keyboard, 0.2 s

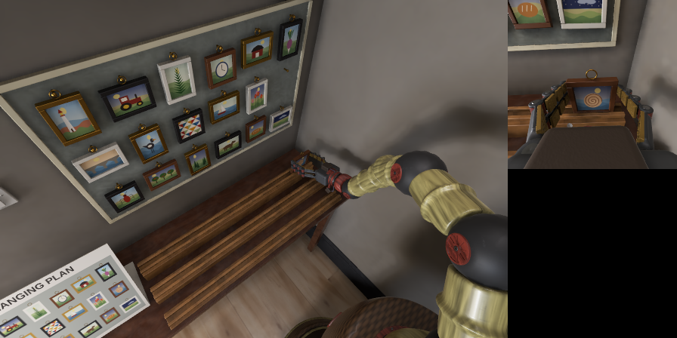R 235 901 783, -58 26 77, 80 0 61, 99. Base. Camera 1037, 1 78 63, 100 -1 0

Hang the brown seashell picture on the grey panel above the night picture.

> r10 w1 x11
